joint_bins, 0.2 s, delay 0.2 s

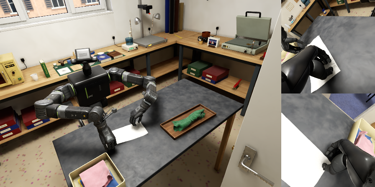R joints 119 30 -108 82 95 -69 54, 591 -122 37, -32 8 -94, 95 0 -32, 29, tips 15 25 124, 21 69 125, 4 69 125, -13 69 121, -28 70 109. L joints 92 32 -72 75 115 -87 -68, 536 109 23, 1 -2 -100, 36 93 -2, 15, tips 16 -34 123, 21 -64 124, 4 -65 125, -13 -65 121, -28 -67 109. Torso joints 179. Base. Camera 1292 -344 823, -70 47 -54, 59 80 -8

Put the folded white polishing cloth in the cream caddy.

132 132 131 132 124 130 125 75 128 128 128 128 128 128 128 128 128 128 128 128 128 128 128 132 130 130 132 129 131 142 69 128 128 128 128 128 128 128 128 128 128 128 128 128 128 128 128 128 128 128
